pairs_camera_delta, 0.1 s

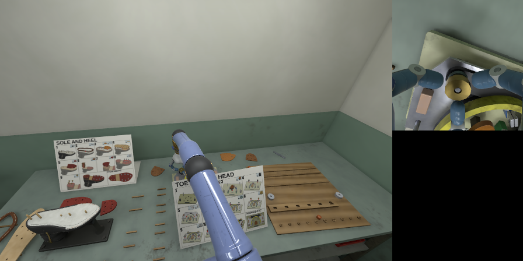R -87 240 952, 0 84 55, 100 -2 3, 36, tips 0 -26 133, 23 13 133, -23 13 132. Base. Camera 807, 0 -83 -56

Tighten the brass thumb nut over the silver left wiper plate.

position x=+1 y=+0 z=+0 rotation rx=+0.0 ry=-24.4 rz=-15.7 thumb thumb_x=+0 thumb_y=+0 thumb_z=+0 index index_x=+0 index_y=+0 index_z=+0 middle middle_x=+0 middle_y=+0 middle_z=+0
